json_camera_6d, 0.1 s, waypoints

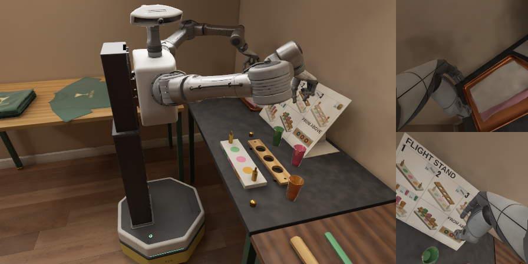R 443 -143 1039, 0 85 53, 97 -13 21, 19, tips 14 26 134, 16 76 135, 7 47 80, -11 44 71. L 343 -394 1549, 0 84 54, -97 12 -20, 71, tips 11 -7 133, 26 -95 135, 7 -94 135, -11 -44 72. Base. Camera 670, 0 -84 -54
{"right": {"position": [0.443, -0.143, 1.039], "rotation": [-0.250, -0.515, 0.820, 0.968, -0.131, 0.213], "gripper": 0.019, "thumb": [0.014, 0.026, 0.134], "index": [0.016, 0.076, 0.135], "middle": [0.007, 0.047, 0.080], "ring": [-0.011, 0.044, 0.071]}, "left": {"position": [0.343, -0.394, 1.549], "rotation": [0.231, 0.522, -0.821, -0.973, 0.123, -0.195], "gripper": 0.071, "thumb": [0.011, -0.007, 0.133], "index": [0.026, -0.095, 0.135], "middle": [0.007, -0.094, 0.135], "ring": [-0.011, -0.044, 0.072]}, "base": [0.000, 0.000, 0.000]}

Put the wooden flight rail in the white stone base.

{"right": {"position": [0.441, -0.142, 1.037], "rotation": [-0.244, -0.519, 0.819, 0.970, -0.131, 0.206], "gripper": 0.019, "thumb": [0.014, 0.026, 0.134], "index": [0.017, 0.077, 0.135], "middle": [0.007, 0.047, 0.080], "ring": [-0.011, 0.044, 0.071]}, "left": {"position": [0.343, -0.395, 1.546], "rotation": [0.230, 0.525, -0.819, -0.973, 0.128, -0.192], "gripper": 0.071, "thumb": [0.011, -0.007, 0.133], "index": [0.026, -0.094, 0.136], "middle": [0.007, -0.094, 0.135], "ring": [-0.011, -0.044, 0.072]}, "base": [-0.023, -0.014, -0.056]}
